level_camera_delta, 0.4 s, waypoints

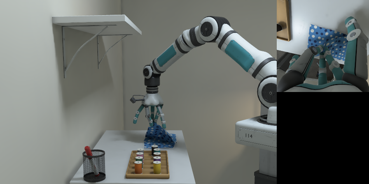R 64 348 1619, 0 100 0, 64 0 77, 0, tips 0 -9 149, 90 -29 145, 6 3 150, -5 5 150, -89 -29 145. Camera 1410, 0 12 99, 100 2 0

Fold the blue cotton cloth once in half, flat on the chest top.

R494515489500489500507t500519489i500500500m488487491r512485490l500500500
